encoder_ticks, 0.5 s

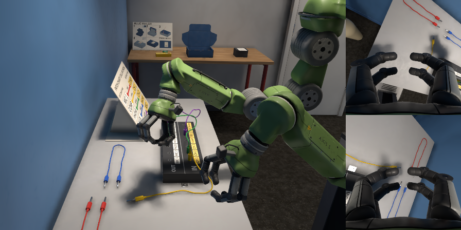R joints 0 0 64 54 71 -120 20, 609 -69 199, 30 50 -81, 77 37 51, 15, tips 18 -16 131, 18 16 130, -18 16 130, -18 -16 130. L joints -4 -47 80 97 45 -125 162, 459 167 210, 49 -5 -87, 34 -91 25, 23, tips 18 20 130, 18 -20 130, -18 -20 131, -18 20 131. Torso joints 713. Base. Camera 605 718 678, -7 -90 -43, -100 6 3
2045,2051,2776,2666,2859,684,2274,15,18,-16,131,18,16,130,-18,16,130,-18,-16,130,2001,1509,2956,3155,2554,630,3894,23,18,20,130,18,-20,130,-18,-20,131,-18,20,131,713,0,0,2048

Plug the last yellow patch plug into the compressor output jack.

1959,2153,2678,2642,2765,594,2044,16,18,-16,130,18,17,130,-18,16,130,-18,-16,130,2002,1497,2977,3145,2554,633,3893,24,18,20,130,18,-20,130,-18,-20,131,-18,20,131,709,0,0,2048
